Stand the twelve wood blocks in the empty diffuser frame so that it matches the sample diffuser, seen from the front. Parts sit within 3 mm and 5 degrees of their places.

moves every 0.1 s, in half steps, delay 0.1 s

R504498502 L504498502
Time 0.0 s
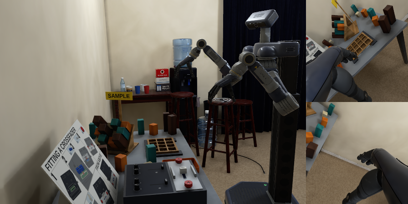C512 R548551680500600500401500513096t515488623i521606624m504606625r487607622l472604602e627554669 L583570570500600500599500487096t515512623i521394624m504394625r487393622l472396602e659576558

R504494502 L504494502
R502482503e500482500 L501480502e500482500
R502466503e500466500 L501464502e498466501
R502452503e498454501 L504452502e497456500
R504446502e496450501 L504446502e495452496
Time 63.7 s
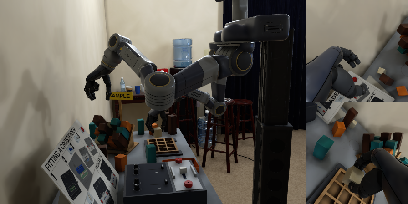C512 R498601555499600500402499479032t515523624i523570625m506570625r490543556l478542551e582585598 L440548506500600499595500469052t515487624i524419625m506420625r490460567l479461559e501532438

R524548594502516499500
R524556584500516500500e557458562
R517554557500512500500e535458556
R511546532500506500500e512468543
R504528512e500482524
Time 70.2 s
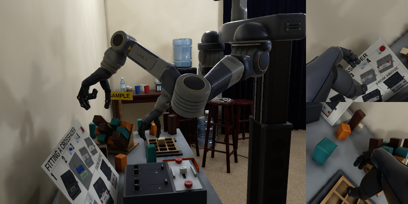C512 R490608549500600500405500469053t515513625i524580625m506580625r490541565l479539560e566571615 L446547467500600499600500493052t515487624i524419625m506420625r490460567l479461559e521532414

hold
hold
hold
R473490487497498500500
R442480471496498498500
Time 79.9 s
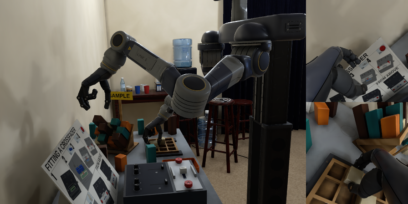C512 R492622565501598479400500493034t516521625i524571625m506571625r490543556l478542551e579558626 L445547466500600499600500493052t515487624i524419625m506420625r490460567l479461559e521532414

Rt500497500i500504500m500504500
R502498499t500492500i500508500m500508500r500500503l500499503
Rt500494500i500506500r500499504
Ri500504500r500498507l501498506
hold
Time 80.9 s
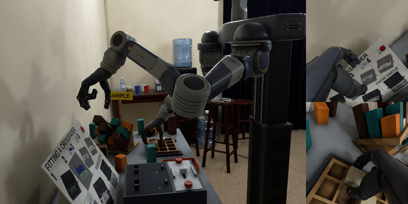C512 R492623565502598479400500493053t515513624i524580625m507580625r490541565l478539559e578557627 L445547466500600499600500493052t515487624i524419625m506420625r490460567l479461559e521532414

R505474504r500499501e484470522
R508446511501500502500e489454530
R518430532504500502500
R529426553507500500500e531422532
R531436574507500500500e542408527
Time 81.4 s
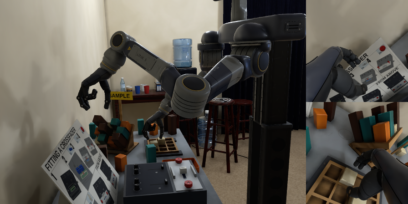C512 R494613568501598480400499493053t516513624i524580625m507580625r490540566l479539560e577547634 L445548466500600499600500493052t515487624i524419625m506420625r490460567l479461559e521532414

R526450587508500501500
R511464593510500500500
R488470593510500500500
R459474584510498500500
R437474570510498500500
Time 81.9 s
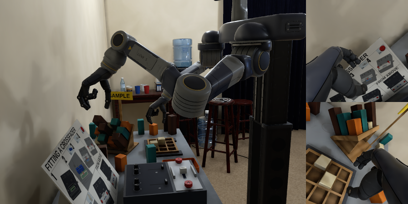C512 R498600592501599489400500493053t516513624i524580625m507580625r490540566l479539560e584520640 L446547466500600499600500493052t515487624i524419625m506420625r490460567l479461559e521532414

R419472551510500500500
R410472536511500502500e410466501
R419476521510500503500e419476497
R438480510507500503500e443488497
R466488505
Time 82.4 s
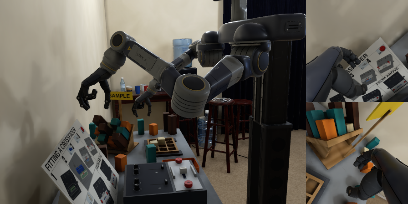C512 R476594605500600498400500492053t516513624i524580625m507580625r490540566l479539560e564505641 L445548466500600499600500493052t515487624i524419625m506420625r490460567l479461559e521532414

R491496501503500500500
hold
R503498498
hold
hold
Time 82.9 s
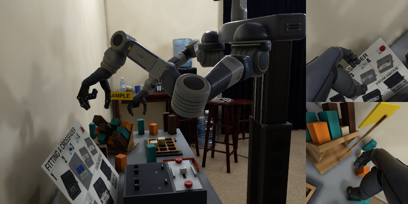C512 R471592606500600500400500492053t516513624i524580625m507580625r490540566l479539560e560505641 L446547466500600499600500493052t515487624i524419625m506420625r490460567l479461559e521532414

hold
R503500498
hold
hold
hold
B500498500
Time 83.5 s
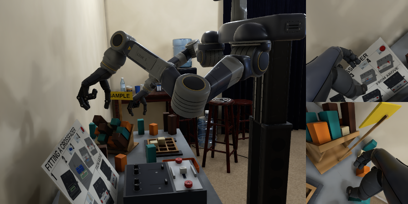C512 R472593606500600500400500492053t516513624i524580625m507580625r490540566l479539560e560505641 L445547466500600499600500493052t515487624i524419625m506420625r490460567l479461559e521532414

B500492500
B500482500
B500471500
R501502509 B500461500
B500453500
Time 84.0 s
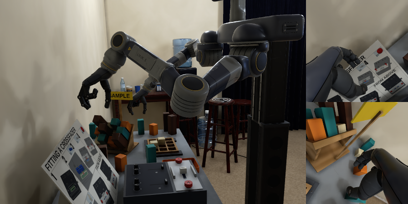C512 R471592612500600501400500492053t516513624i524580625m507580625r490540566l479539560e559505648 L445548472500600500600500493052t515487624i524419625m506420625r490460567l479461559e520532421

B500447500
B500442500
B499440500
B499441500
B500443499
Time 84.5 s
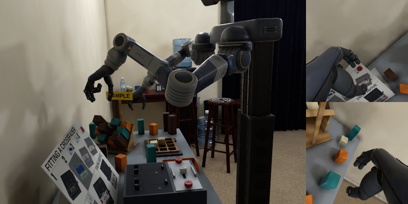C512 R469592642500600500400500492053t516513624i524580625m507580625r490540566l479539560e557505677 L443547502500600499600500493052t515487624i524419625m506420625r490460567l479461559e518532451

B500446499
B500452500
B500460500
B500469500
B500479500
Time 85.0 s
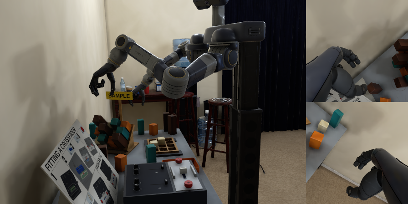C512 R467593671500600500400500492053t516513624i524580625m507580625r490540566l479539560e555505705 L440547531500600499600500492052t515487624i524419625m506420625r490460567l479461559e516532478

B500490500
hold
hold
hold
hold
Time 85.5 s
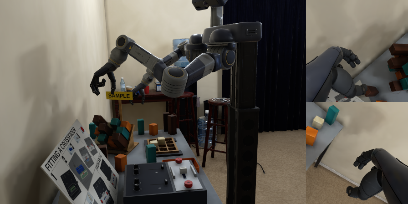C512 R466592675500600500400500492053t516513624i524580625m507580625r490540566l479539560e555505710 L440547535500600499600500492052t515487624i524419625m506420625r490460567l479461559e516532483

hold
hold
hold
hold
R492504471500496500500
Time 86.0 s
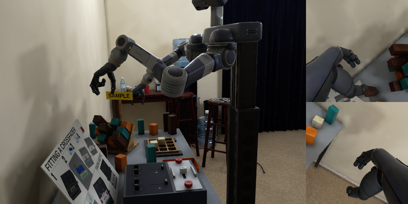C512 R466593676500600500400500492053t516513624i524580625m507580625r490540566l479539560e555505710 L440547536500600499600500492052t515487624i524419625m506420625r490460567l479461559e515532484

R479510446500492500500
R467516427500488500500
R462520417500486500500e429536487
R463520411500486500500e422534480
R463518411501486502500
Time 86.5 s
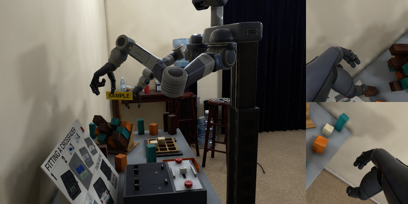C512 R460596661500600500401500484053t516513624i524580625m507580625r490540566l479539560e543512709 L440547536500600499600500492052t515487624i524419625m506420625r490460567l479461559e515532484

R463518411501484502500
R463520411500484500500
R464524413500486500500e423530455
R465528417500486500500e428528451
R473530436500490503500e449530460
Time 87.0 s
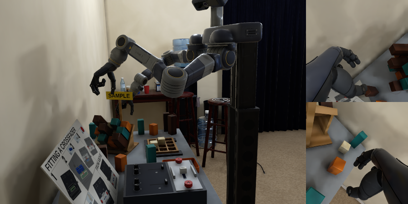C512 R449602637501600500405501470053t516513624i524580625m507580625r490540566l479539560e523521699 L440547536500600499600500492052t515487624i524419625m506420625r490460567l479461559e515532484

R484526457500494503500
R495514479
R501504494500498500500
hold
hold
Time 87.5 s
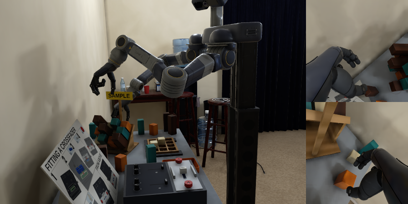C512 R444608627500600500406500465053t516513624i524580625m507580625r490540566l479539560e515526693 L440547536500600499600500492052t515487624i524419625m506420625r490460567l479461559e515532484

hold
hold
R500498500
R501498502
hold
R503498500
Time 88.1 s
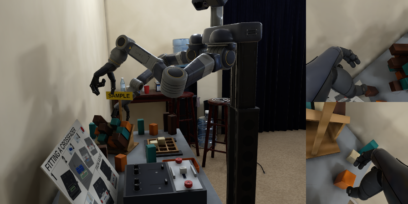C512 R444608627500600500406500465053t516513624i524580625m507580625r490540566l479539560e515526693 L440547536500600499600500492052t515487624i524419625m506420625r490460567l479461559e515532484

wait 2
R502518499
R502538499t499504500i500496500m499496500
R504544499t499512500i500488500m499488500
R503538500t500512500i500488500m500488500
R502522499t500511500i500493500m500493500
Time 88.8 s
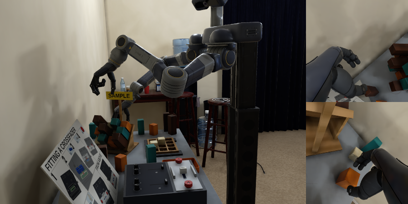C512 R444614627500600500406500465043t515517625i524575625m506575625r490540566l479539560e515530692 L440547536500600499600500492052t515487624i524419625m506420625r490460567l479461559e515532484

Rt501508498i499497499m500497498r500500499l500500499
R504500499t502522493i498491497m499492496r500500497l500500497
Rt504533488i498485496m499485494
Ri498484495r500500497l501500497
R503496498t503533488i498481495m500482494r500500497
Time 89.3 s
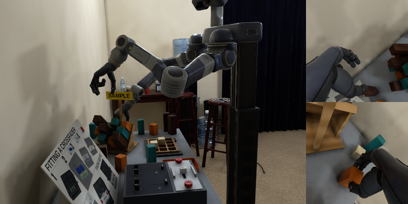C512 R444617627500600500406500465032t515524624i523571625m506571625r490540563l479539557e515533691 L440547536500600499600500492052t515487624i524419625m506420625r490460567l479461559e515532484

R516478488498502501500l501501498
R533460474498506501500r500500497l500500498e504492505
R552460455500508500500e503504500
R567466442502510499500t502531489i498483495m499484494r500501497l500500498e504524495
R575474436500514500500e502540486
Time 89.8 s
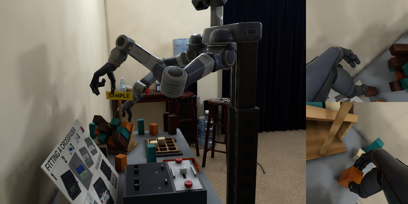C512 R450611622500600500405500468032t515523624i523570625m506570625r490540559l479540554e517533693 L440547536500600499600500492052t515487624i524419625m506420625r490460567l479461559e515532484

R575480433501514502500t502529490i499484496m499485495l500501498e494540477
R577486432500512500500r500501499e484540467
R578490434500512500500i499485496m500486495l500501499e480542458
R578494434502514499500t502528491r499501499l500501499e475546449
R578496434502514499500e471548437
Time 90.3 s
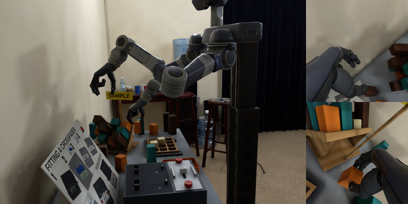C512 R471606604499600500402499480032t514523624i524570625m506570625r490541557l478541551e515544686 L440548536500600499600500492052t515487624i524419625m506420625r490460567l479461559e515532484

R576504435500512500500e475548432
R570512440500512500500t503527492i498486496r500501499e481548430
R553522457502508499500
R531528475502506499500
R515520489m499487495r500501500
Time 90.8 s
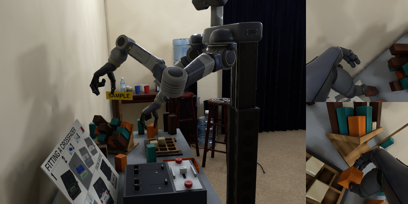C512 R489608588500600500400500491032t514523624i524570625m506570625r490542556l478542551e510556669 L440547535500600499600500492052t515487624i524419625m506420625r490460567l479461559e515532484

hold
hold
hold
hold
R501498502500498500500
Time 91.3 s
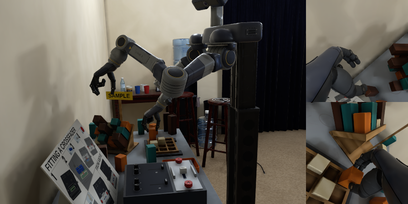C512 R491611587500600500400500493032t514523624i524570625m506570625r490543556l478542551e511559667 L440547536500600499600500492052t515487624i524419625m506420625r490460567l479461559e515532484

R501500502
R502506503
R501510502
R501510502
R503510500
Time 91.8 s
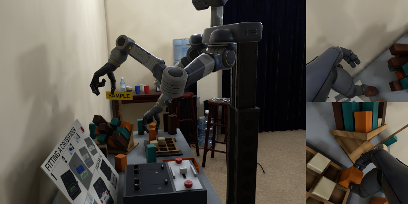C512 R490613587500600500400500492032t514523624i524570625m506570625r490543556l478542551e511559668 L440547536500600499600500492052t515487624i524419625m506420625r490460567l479461559e515532484

R503510500
R503510500
R501510502
R501508502
hold
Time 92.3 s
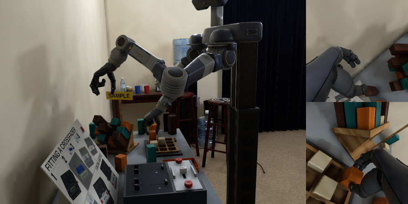C512 R491616587500600500400500492032t514523624i524570625m506570625r490543556l478542551e512559668 L440547536500600499600500492052t515487624i524419625m506420625r490460567l479461559e515532484

Rt503528491m500487495
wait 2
Rt501514497i499493499m500494498
Rt500499500i500501500m499500500
Rt500498500i500502500m500502500
R503500500t500498500i500503500m500503500
Rt500497500i500503500m500504500
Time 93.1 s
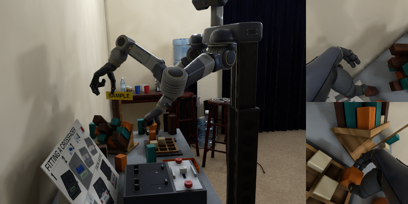C512 R491616587500600500400500492037t514520624i524572625m506572625r490543556l478542551e512560668 L440548536500600499600500492052t515487624i524419625m506420625r490460567l479461559e515532484

Rt500492500i500508500m500508500r500498502l500499502
Rr500497504l500499503
Rt501496500r500498507l500500504
Rl500500504
Rr500500504
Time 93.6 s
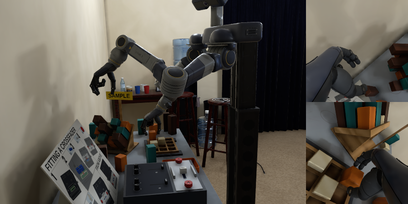C512 R491616587500600500400500492052t515513624i524580625m506580625r490540562l478541554e512560668 L440547536500600499600500492052t515487624i524419625m506420625r490460567l479461559e515532484

hold
R501498502m501500500r500500502l500500502
Rr500500502
hold
R500480503498500501500l501498502
R495452511e491478514
R483436527497500500500l501499501e493466535
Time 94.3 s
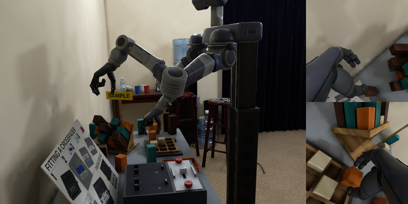C512 R490614587500600500400500492053t515513624i524580625m507580625r490540566l478540559e512559668 L440547536500600499600500492052t515487624i524419625m506420625r490460567l479461559e515532484

R468434548494500499500e508458559
R455442564492502499500e526454577
R444458573489502498500e540452582
R435472574489502498500e547456575
R430482573490502500500e546464560
